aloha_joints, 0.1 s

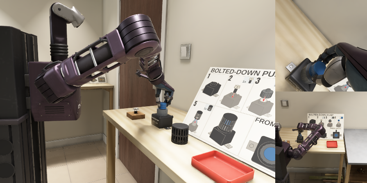R joints 124 32 -115 118 77 -53 68, 476 -15 947, 0 0 -100, 91 42 0, 25, tips 12 20 104, 20 57 105, 5 57 105, -8 34 52, -17 33 47. Torso joints 540. Base. Camera 223 -784 1128, 17 97 -16, 98 -17 3
[2.156, 0.561, -2.012, 2.058, 1.351, -0.927, 1.181, 0.31, 0.012, 0.020, 0.104, 0.020, 0.057, 0.105, 0.005, 0.057, 0.105, -0.008, 0.034, 0.052, -0.017, 0.033, 0.047, 0.540, 0.000, 0.000, 0.000]

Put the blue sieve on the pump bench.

[2.184, 0.578, -1.996, 2.053, 1.402, -0.942, 1.140, 0.12, 0.014, 0.039, 0.099, 0.019, 0.049, 0.102, 0.005, 0.049, 0.102, -0.008, 0.034, 0.050, -0.017, 0.033, 0.045, 0.540, 0.000, 0.000, 0.000]
